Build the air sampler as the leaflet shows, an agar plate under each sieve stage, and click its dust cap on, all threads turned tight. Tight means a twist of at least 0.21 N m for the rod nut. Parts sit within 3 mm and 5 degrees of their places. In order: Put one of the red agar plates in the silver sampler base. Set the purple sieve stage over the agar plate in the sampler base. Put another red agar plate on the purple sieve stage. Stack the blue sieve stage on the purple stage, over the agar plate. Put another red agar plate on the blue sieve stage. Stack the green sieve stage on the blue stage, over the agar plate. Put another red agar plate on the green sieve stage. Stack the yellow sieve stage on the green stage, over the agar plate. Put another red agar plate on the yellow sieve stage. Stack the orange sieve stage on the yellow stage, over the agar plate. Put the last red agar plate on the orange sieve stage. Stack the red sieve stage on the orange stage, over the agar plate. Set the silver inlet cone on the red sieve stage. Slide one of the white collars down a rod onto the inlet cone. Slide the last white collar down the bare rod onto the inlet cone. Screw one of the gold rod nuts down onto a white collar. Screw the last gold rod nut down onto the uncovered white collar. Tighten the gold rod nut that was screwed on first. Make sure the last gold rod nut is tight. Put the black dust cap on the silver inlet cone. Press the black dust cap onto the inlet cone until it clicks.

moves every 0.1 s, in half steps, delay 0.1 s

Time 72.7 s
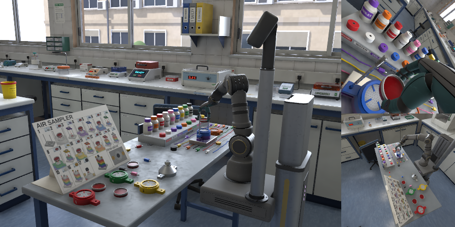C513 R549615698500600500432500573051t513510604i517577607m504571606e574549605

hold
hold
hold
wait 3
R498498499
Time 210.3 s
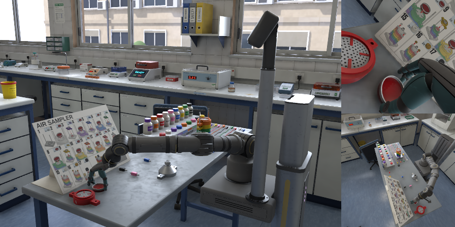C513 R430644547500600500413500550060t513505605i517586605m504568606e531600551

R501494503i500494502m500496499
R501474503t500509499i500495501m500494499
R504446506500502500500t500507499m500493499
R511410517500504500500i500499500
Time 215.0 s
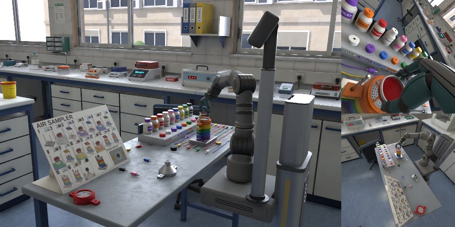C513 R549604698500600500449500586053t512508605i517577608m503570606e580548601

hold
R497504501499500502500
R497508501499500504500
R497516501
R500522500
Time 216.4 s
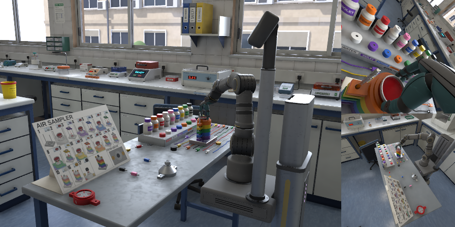C513 R549609698499600500449500586053t512508605i517577608m503570606e580548602

Rt500499500m500499500
Ri500501500m500501500
Rt500499500i500502500m500502500
R500500500t500499500m500503500
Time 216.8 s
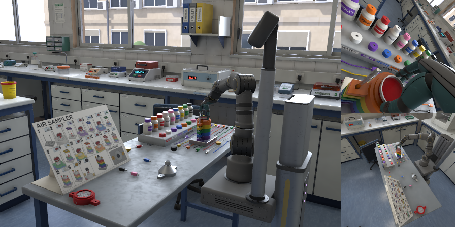C513 R549610698499600500449500586055t512506605i517578607m503570605e580548602

R498498499t500498500m500504500
R497492501t500488500i500505499m500515500
R498486499t500484499i500508498m500519500
R494476494i500509497m500514499
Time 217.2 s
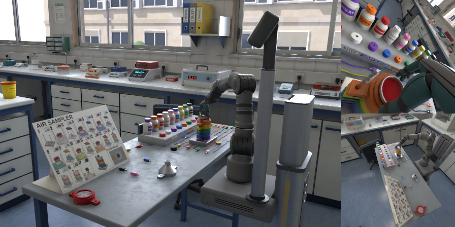C513 R548609698499600500449500586069t512498605i517580607m503580606e580548602

R485470482500496500500m500506499
R461470450500484500500i501505499m500501500
R436478417500470500500
R419486394500456500500e472498426
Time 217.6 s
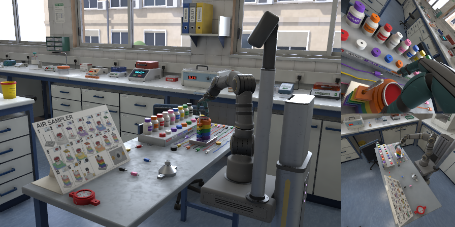C513 R543604690499600500442500582081t512490603i518587605m503590605e578548595

R412494385500448500500
R411500383500444500500i500501500
R409502380499442502500
R411502381499442502500
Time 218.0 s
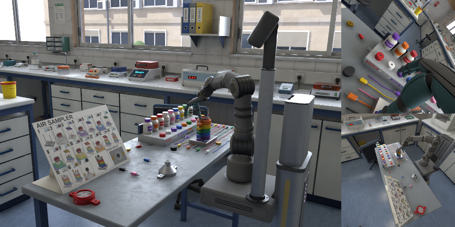C513 R527603669499600500419499558081t512489603i518589604m503590605e574548583

R411502383500440500500
R411502383498440499500
R411504383498440499500e504504482
R411506381498442499500
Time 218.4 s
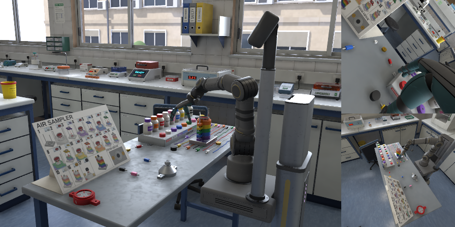C513 R510603648499600500403499525081t512489603i518589604m503590605e576549577

R411506383499442502500
R411506383499442502500
R411508383499440502500
R411510383500440500500
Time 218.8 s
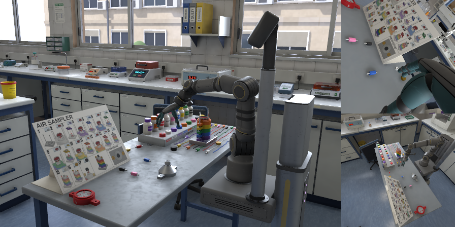C513 R496604629499600500400499493081t512489603i518589604m503590605e577549578

R411510383498442499500
R411512383498442499500
R411512383500442500500
R410514384499442502500
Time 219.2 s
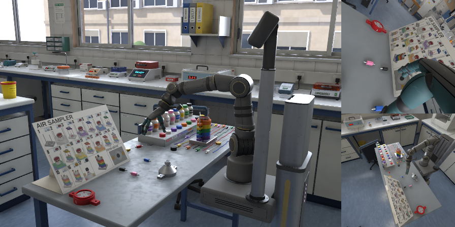C513 R480607607501600500409500458081t512489603i518589604m503590605e575548590

R410516384499446502500
R410522384499460502500
R410528384499478502500
R412536385
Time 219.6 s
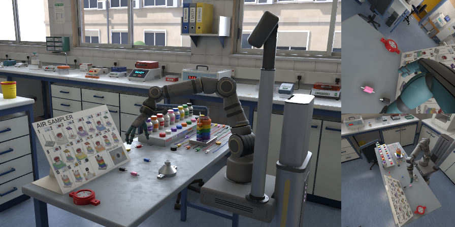C513 R464610586501600500427500432081t512489603i518589604m503590605e561553609

R413542388
R417556393
R425568403
R443574428
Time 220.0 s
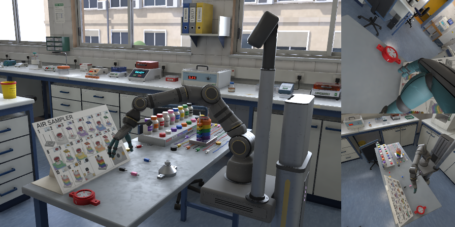C513 R447620564501600500428500431081t512489603i518589604m503590605e539565605

R463568455
R483546481
R493522495
hold
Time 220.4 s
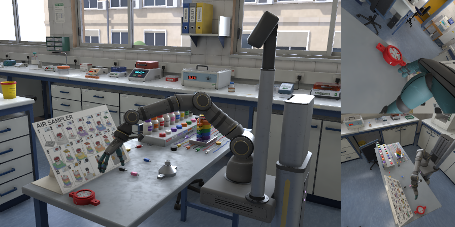C513 R443629558500600500428500431081t512489603i518589604m503590605e533570603

hold
R501498503500500500500
hold
B500501500
B500508500
B501522499
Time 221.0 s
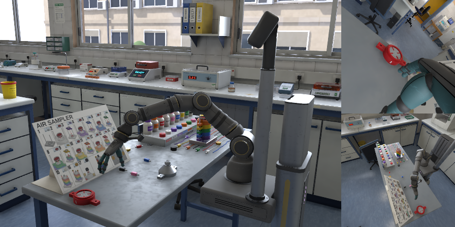C513 R442629557500600500428500431081t512489603i518589604m503590605e532570602

B501538498
B501550498
B501557498
B502557498
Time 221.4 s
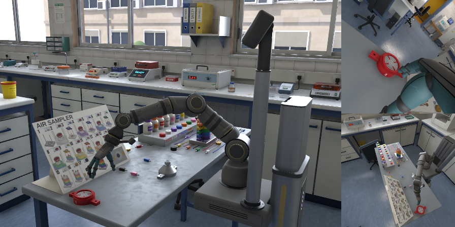C513 R432629541500600500427500431081t512489603i518589604m503590605e522570586

B502552498
B501543498
B500530499
B500513499
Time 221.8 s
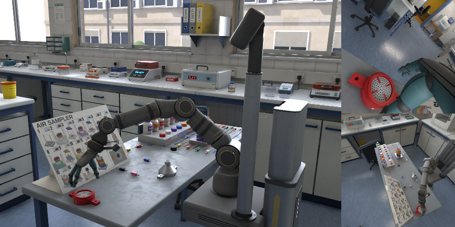C513 R422629527500600500427500432081t512489603i518589604m503590605e514570572

hold
hold
hold
hold
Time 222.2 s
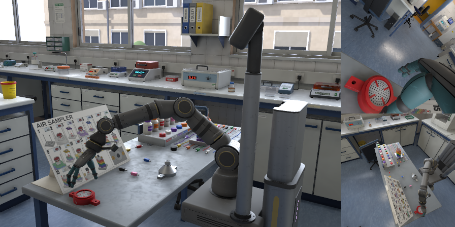C513 R421629526500600500427500432081t512489603i518589604m503590605e512570570

hold
hold
R501504503500484500500
R501508503500468500500
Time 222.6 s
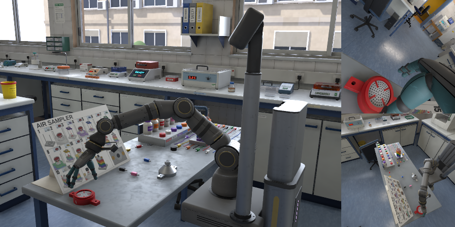C513 R421629526500600500428500430081t512489603i518589604m503590605e512571570

R501514503500456500500
R501512503500456500500
R502510501500468500500
hold
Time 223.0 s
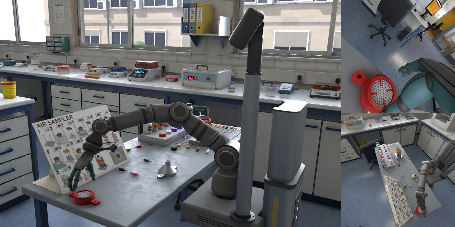C513 R421632526500600500447500415081t512489603i518589604m503590605e508576572

hold
R501498503
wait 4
R502498501
hold
hold
R501498503
hold
hold
R500514500
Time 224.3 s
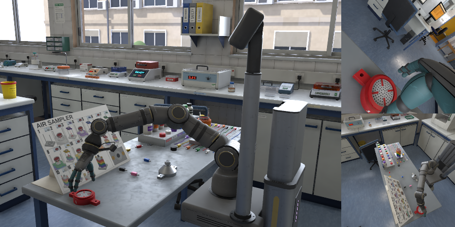C513 R421632526500600500450500414081t512489603i518589604m503590605e507578572

R500530500
R500544500498498499500
R499546502
R499538502
